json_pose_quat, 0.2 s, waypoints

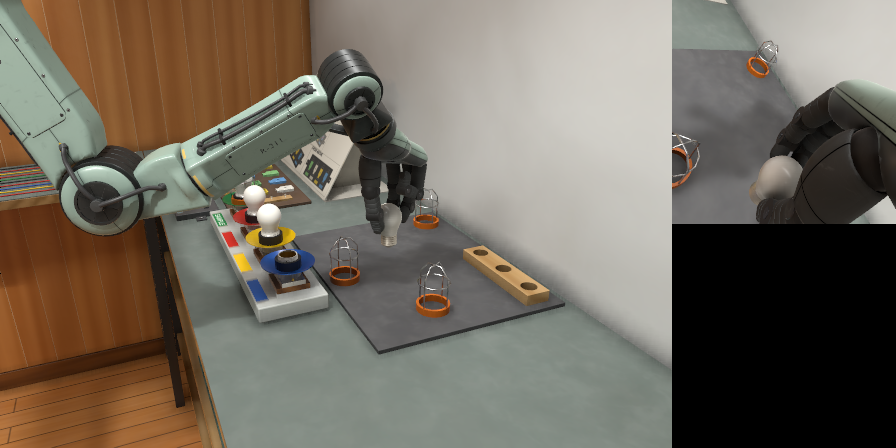R 642 68 156, 2 0 -100, 72 69 1, 36, tips 20 28 149, 31 84 150, 8 83 149, -14 51 68. Base. Camera 419 -762 512, 15 91 -39, 98 -17 -3
{"arm": {"position": [0.642, 0.068, 0.156], "rotation": [0.009, 0.391, 0.920, 0.001], "gripper": 0.036, "thumb": [0.020, 0.028, 0.149], "index": [0.031, 0.084, 0.150], "middle": [0.008, 0.083, 0.149], "ring": [-0.014, 0.051, 0.068]}, "base": [0.000, 0.000, 0.000]}

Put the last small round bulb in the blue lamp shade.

{"arm": {"position": [0.586, 0.080, 0.157], "rotation": [0.000, 0.255, 0.967, 0.000], "gripper": 0.021, "thumb": [0.021, 0.038, 0.147], "index": [0.030, 0.078, 0.149], "middle": [0.008, 0.079, 0.148], "ring": [-0.014, 0.052, 0.068]}}
